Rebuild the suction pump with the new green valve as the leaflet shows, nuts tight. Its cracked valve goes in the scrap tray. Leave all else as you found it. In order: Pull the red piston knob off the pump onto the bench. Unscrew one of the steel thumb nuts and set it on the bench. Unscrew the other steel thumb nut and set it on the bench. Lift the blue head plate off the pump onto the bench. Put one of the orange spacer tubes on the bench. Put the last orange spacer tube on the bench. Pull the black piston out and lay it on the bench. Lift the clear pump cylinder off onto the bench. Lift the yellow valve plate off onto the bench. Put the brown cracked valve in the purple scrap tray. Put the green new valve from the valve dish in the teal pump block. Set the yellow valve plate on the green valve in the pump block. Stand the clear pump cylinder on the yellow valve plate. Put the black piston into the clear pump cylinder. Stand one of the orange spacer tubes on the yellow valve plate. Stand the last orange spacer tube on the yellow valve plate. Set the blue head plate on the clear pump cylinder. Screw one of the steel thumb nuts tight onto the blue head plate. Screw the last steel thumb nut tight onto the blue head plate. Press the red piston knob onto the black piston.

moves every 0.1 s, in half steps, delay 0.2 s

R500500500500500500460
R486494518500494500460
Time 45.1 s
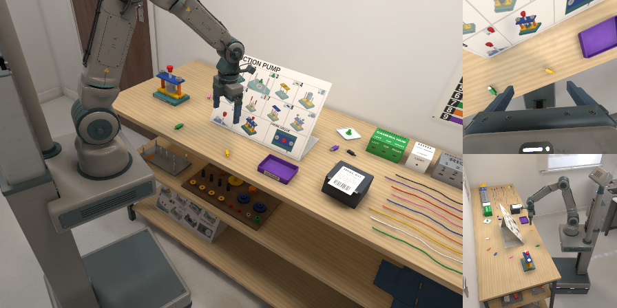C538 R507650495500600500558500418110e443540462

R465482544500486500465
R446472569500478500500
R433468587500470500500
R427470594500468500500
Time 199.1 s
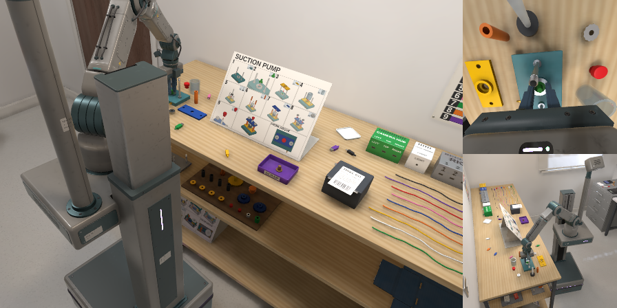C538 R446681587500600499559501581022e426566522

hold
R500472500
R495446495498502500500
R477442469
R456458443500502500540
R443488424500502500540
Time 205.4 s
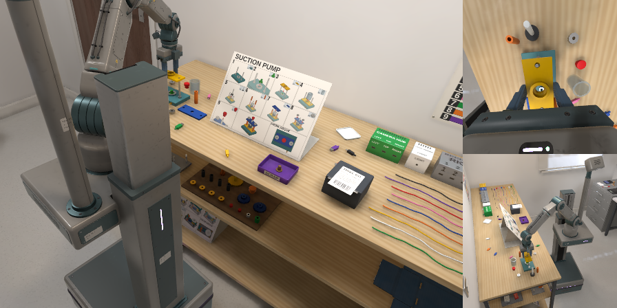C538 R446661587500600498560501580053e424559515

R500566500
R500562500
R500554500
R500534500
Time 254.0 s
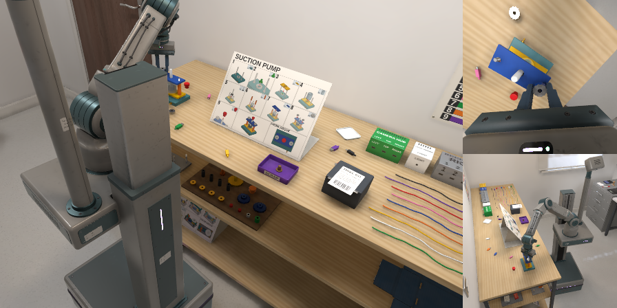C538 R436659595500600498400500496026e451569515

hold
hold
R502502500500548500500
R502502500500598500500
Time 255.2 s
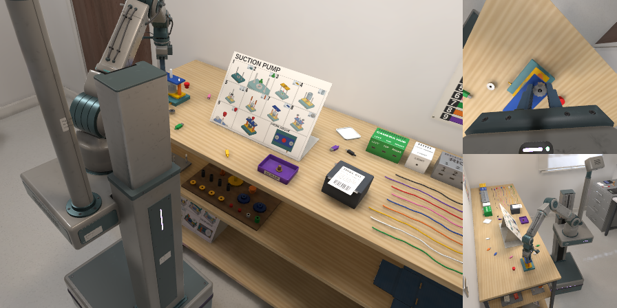C538 R436661595499600499495501600026e439564516

R502502500498618498500
R500502500496618497500
R500504500498618500500
R500504500498618500500
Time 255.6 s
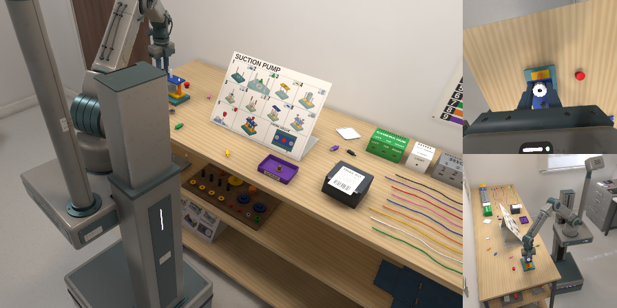C538 R436661594500600499574501567026e432562516

R500504500498618500500
R500504500498618500500
R500504500498618500500
R500504500498618500500
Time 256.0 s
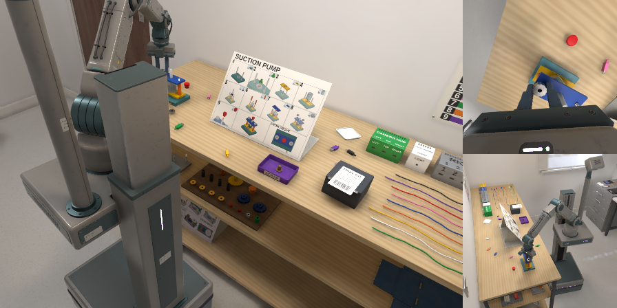C538 R436661594500600499599500485026e425561518

R500504500498618498500
R500504500498618498500e472506507
R500504500498618500500
R500504500498618500500
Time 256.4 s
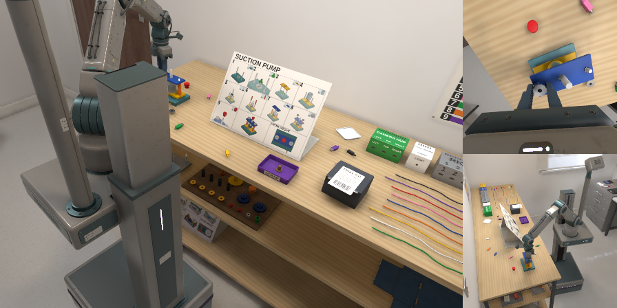C538 R436661594500600499551499414026e417562519

R500506500498618498500
R500506500496618497500
R500506500496618499500
R500506500498618500500
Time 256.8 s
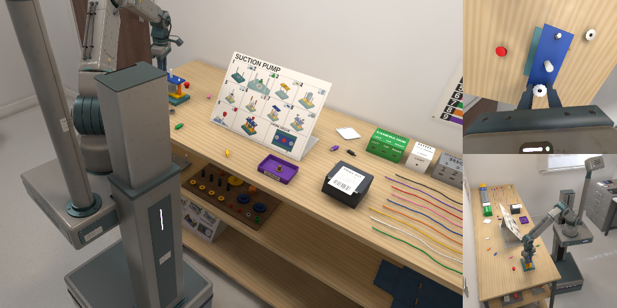C538 R436661595500600500466500406026e411563520

R500506500498618500500
R500506500498618500500
R500506500496618499500
R500506500496610499500
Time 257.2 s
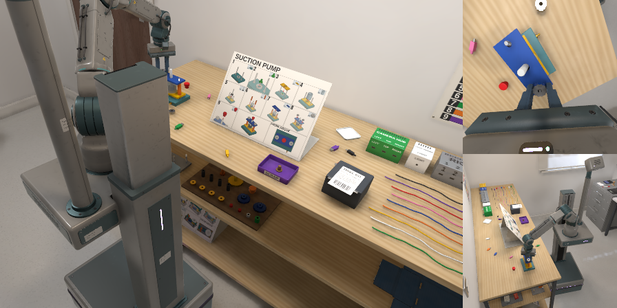C538 R436661595500600500406499467026e403566522

R500506502498568500500
R500506502500524500500
hold
hold
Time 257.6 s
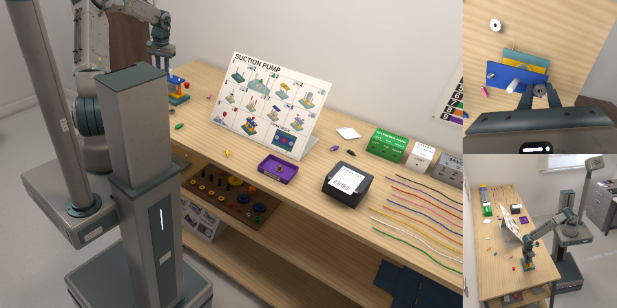C538 R436661595500600499404500529026e397569523

R500500502500500500500
hold
hold
hold
R500500500500500500500
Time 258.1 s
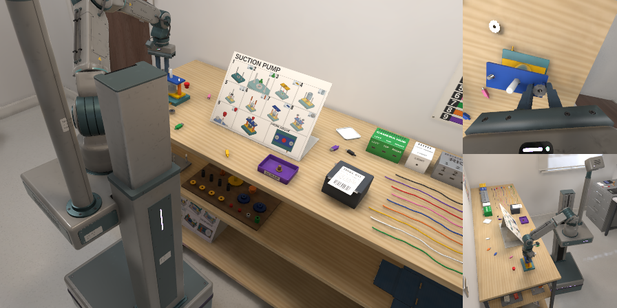C538 R436661595500600499405500531026e397569523

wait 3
R500500500500500500510
R500500500500500500509
hold
hold
R500500500500486500500
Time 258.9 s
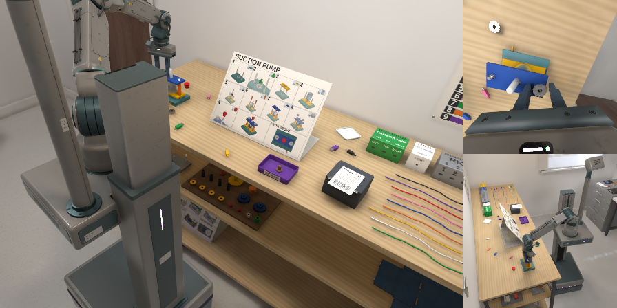C538 R436661595500600499405500531035e397569523

R500504500500442500500
R500506500500402500500
R500502500500386502500
R500500500502382502500
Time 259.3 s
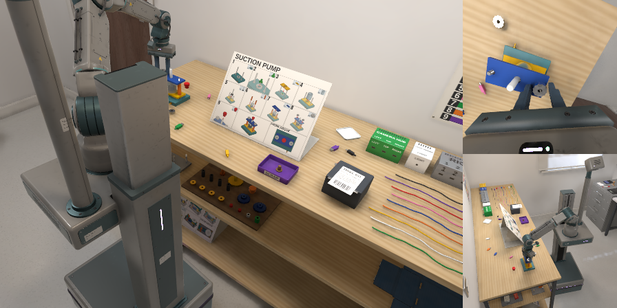C538 R436661595500600499401500513035e398568523

R500498500502382500500
R500498500500382500500
R500498500500382502500
R500500500502382502500
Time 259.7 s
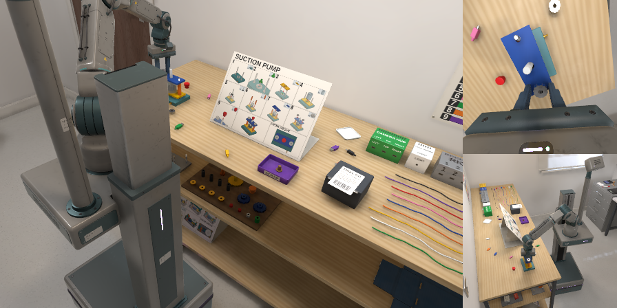C538 R436662595500600499426499433035e405565522

R500500498502382502500
R500498498500382500500
R500498500500384500500
R500500500502384502500
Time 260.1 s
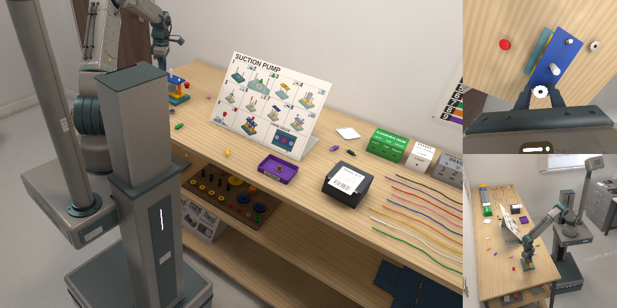C538 R436662595500600499506499400035e412563520

R500500500502382502500e542496494
R500498500500382502500
R500498500500382500500
R500500500502382500500
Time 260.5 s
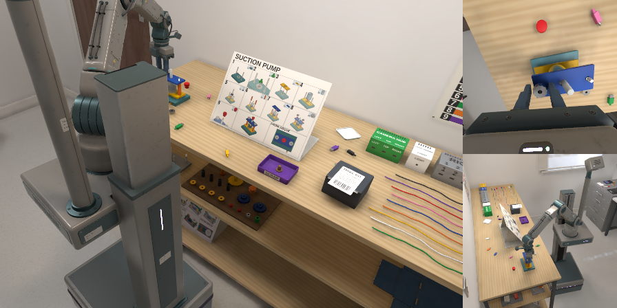C538 R436662595500600499581500441035e419562519

R500500498502382502500
R500498498500382502500
R500500500500382500500
R500500500502384500500
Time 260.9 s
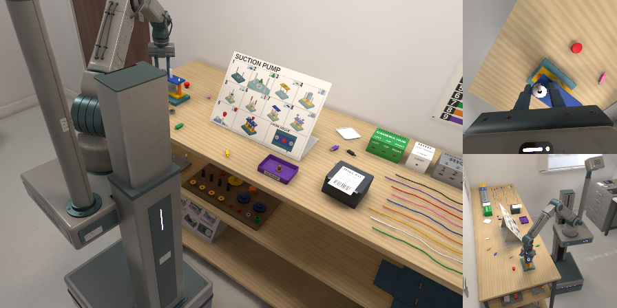C538 R436661595500600499597501525035e427562518

R500498500502384502500
R500498500500382502500
R500500500500382500500e539510497
R500500500502382500500
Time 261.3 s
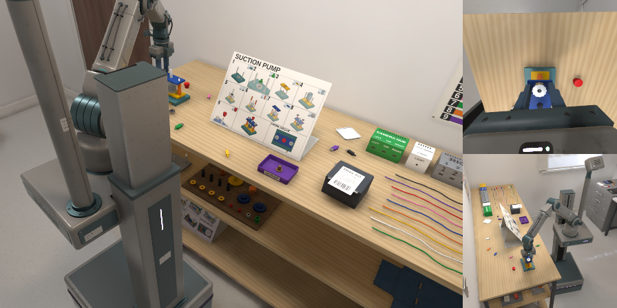C538 R436661595499600499542501591035e433563517

R500500498502382502500
R498500498500382502500
R500500500500382500500
R502498500502382500500
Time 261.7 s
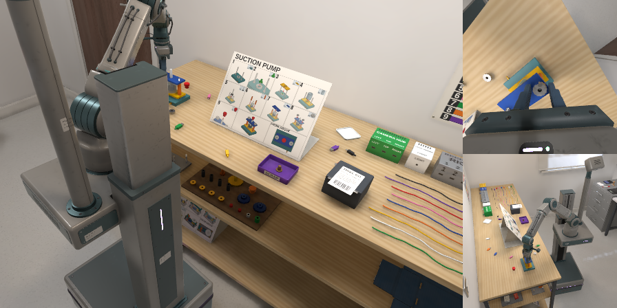C538 R436661595500600499456501590035e441565516

R500500500502382502500
R500500500500394502500
R500500500500438502500
R498500500500478500500
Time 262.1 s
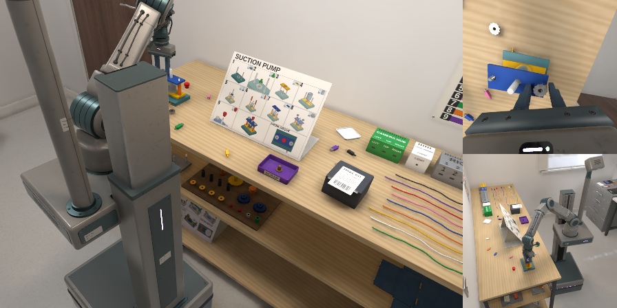C538 R436661595500600499403500523035e448568515

hold
hold
R502500500500502500465
hold
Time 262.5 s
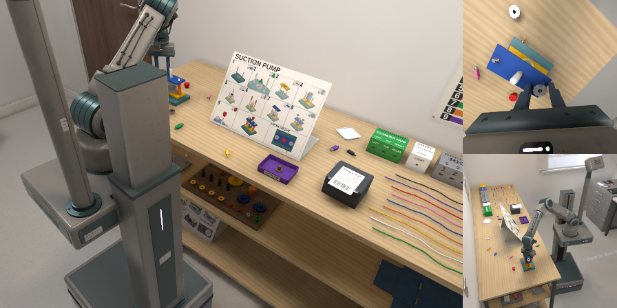C538 R436661595500600498400500494035e450569515

hold
hold
R500500500500512500500
R500500500500554500500
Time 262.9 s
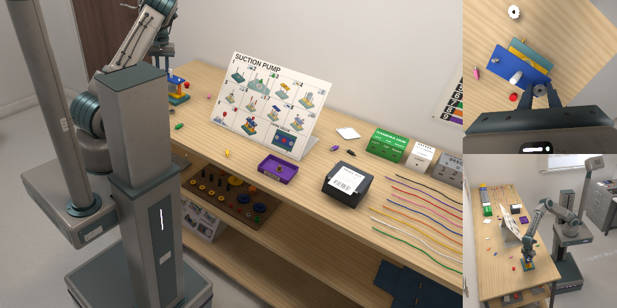C538 R436661595500600498400500495026e450569515

R500500500500596500500
R500500500500614500500
R500500500498618498500e471488501
R500500500498618498500
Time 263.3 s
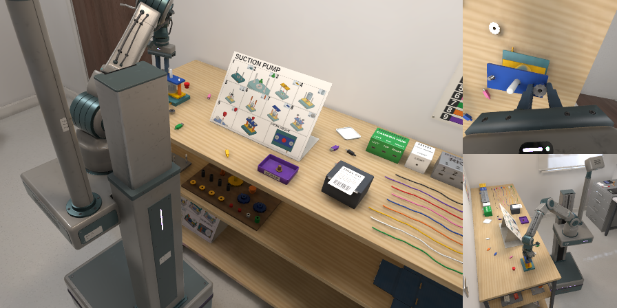C538 R436661595500600499409500542026e447567515

R500500500498618498500
R500500500498618498500
R500500500498618498500
R500500500498618498500
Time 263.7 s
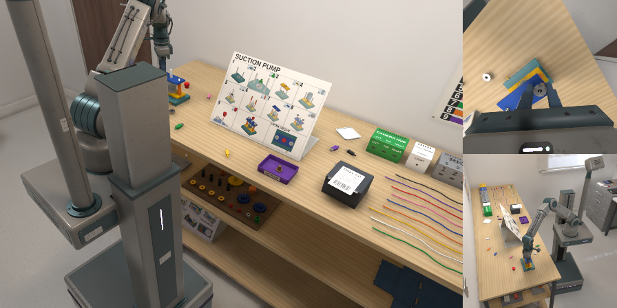C538 R436661595499600499476501597026e441565516

R500502500498618500500
R500502500498618500500
R500502500496618499500
R500502500496618499500
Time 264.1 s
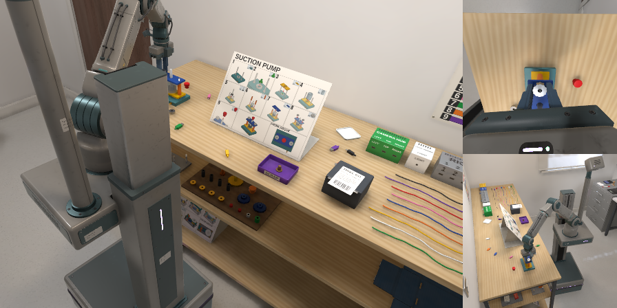C538 R436661595500600500560500580026e433562516

R500502500498618500500
R500502500500618500500
R500502500498618500500e475502505
R500502500498618500500
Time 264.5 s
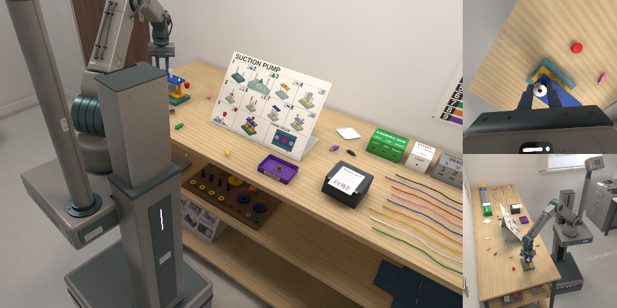C538 R436661594500600499600500505026e425562518

R500502500498618498500
R500502500498616498500
R500504500498616498500
R500504500498618498500
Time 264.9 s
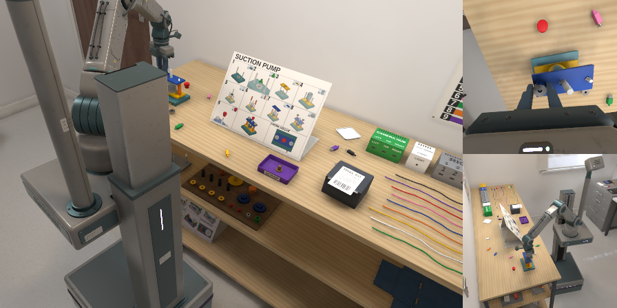C538 R436661594499600499567500426026e419562519

R500504500498618498500
R500504500498618500500
R500504500498618500500
R500504500496618499500
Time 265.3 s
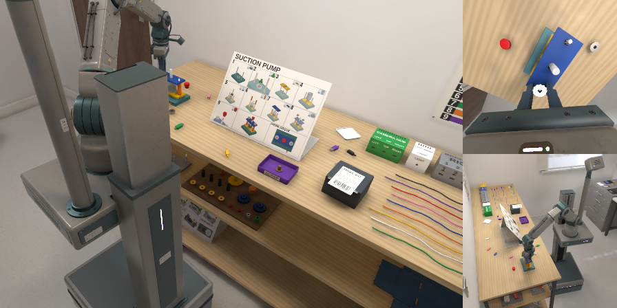C538 R436661594500600499485499401026e411563520

R500504500496618499500
R500504500498618500500e474514509
R500504500498618500500
R500506500498618500500
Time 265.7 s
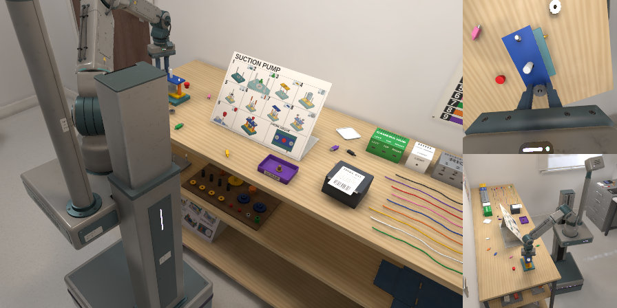C538 R436661594500600499414499449026e404566522

R500506500498606498500
R500506500498564498500
R500506500498522500500
hold
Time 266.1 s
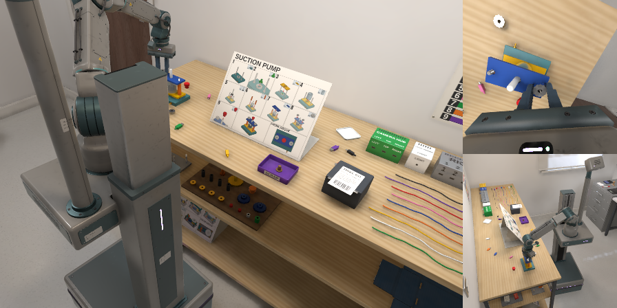C538 R436661594500600499403500526026e397569523

hold
R500500500500500500500
hold
hold
hold
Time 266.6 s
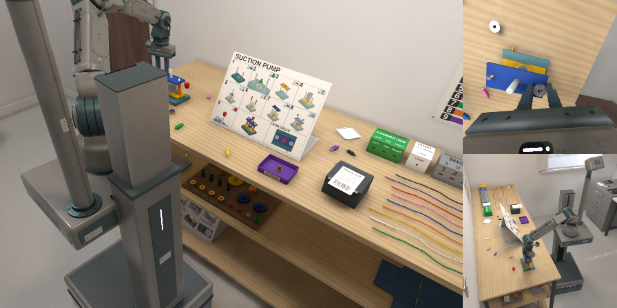C538 R436661594500600499405500531026e397569523

R500500500500500500510
R500500500500500500509
R500500500500494500500
R500502500500454500500
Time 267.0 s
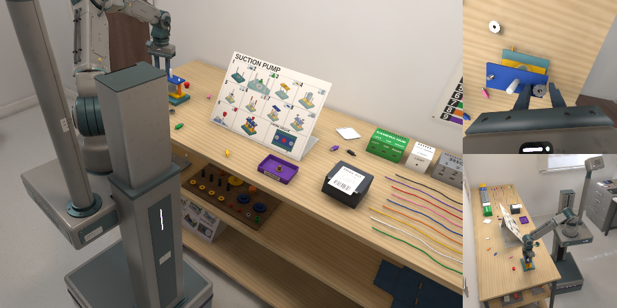C538 R436661594499600499405500531036e397569523

R500504500500408500500
R500502500502386500500
R500500500502382502500
R500498500500382502500
